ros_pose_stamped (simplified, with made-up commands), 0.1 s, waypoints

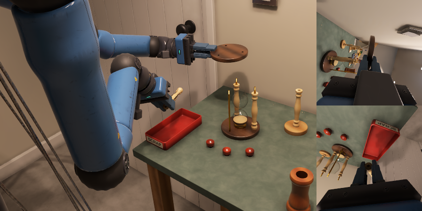R 447 71 130, 58 10 -81, -52 81 -27, 18. L 689 124 201, 45 -89 0, 0 0 100, 13. Base. Camera -96 -718 718, 46 72 -52, 79 -60 -12
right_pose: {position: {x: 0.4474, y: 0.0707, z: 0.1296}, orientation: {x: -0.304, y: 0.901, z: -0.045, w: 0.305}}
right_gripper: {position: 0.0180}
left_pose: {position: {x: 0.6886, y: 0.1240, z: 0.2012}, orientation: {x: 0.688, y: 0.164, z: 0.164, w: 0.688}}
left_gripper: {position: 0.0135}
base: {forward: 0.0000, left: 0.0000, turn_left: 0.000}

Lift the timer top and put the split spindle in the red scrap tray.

right_pose: {position: {x: 0.4354, y: 0.0809, z: 0.0757}, orientation: {x: -0.219, y: 0.929, z: 0.027, w: 0.297}}
right_gripper: {position: 0.0000}
left_pose: {position: {x: 0.6882, y: 0.1232, z: 0.2013}, orientation: {x: 0.687, y: 0.164, z: 0.162, w: 0.689}}
left_gripper: {position: 0.0005}
base: {forward: 0.0002, left: 0.0004, turn_left: 0.000}
